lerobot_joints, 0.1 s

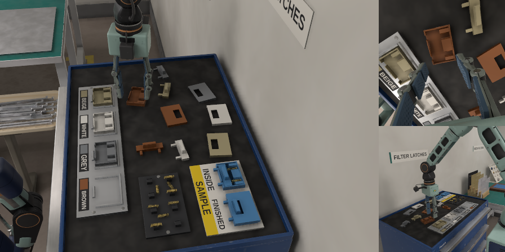R joints -4 27 3 109 -2 45 -68, 485 49 49, -1 -1 -100, 97 -24 -1, 58. Torso joints 434. Camera 454 -837 716, 15 73 -67, 98 -18 2
{"j1.pos": -4.2, "j2.pos": 26.5, "j3.pos": 2.5, "j4.pos": 109.1, "j5.pos": -2.0, "j6.pos": 44.9, "j7.pos": -68.0, "grip.pos": 42, "t1.pos": 433.8}

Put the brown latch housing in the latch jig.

{"j1.pos": -6.8, "j2.pos": 28.5, "j3.pos": 2.6, "j4.pos": 106.5, "j5.pos": -1.5, "j6.pos": 45.3, "j7.pos": -63.3, "grip.pos": 42, "t1.pos": 433.8}
